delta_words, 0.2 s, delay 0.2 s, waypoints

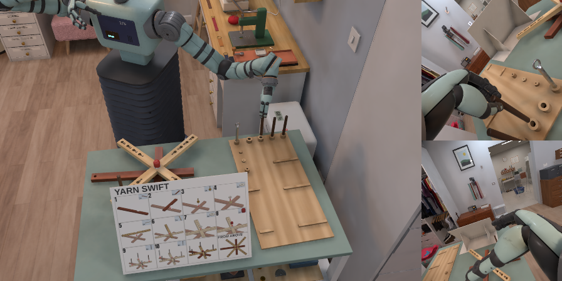R -435 687 1285, 85 42 -31, -33 -4 -94, 81, tips 13 -10 103, 18 89 104, 3 90 105. L 206 1032 1153, -2 98 -18, 12 19 98, 3, tips 13 -31 104, 21 -49 105, 5 -44 105. Base. Camera 1185, 0 72 70, 100 1 0

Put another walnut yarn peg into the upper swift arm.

R left 1 tipaway 0 L left 15 up 35 near 12 close 3t501491497i498507497m500502499 B500499500
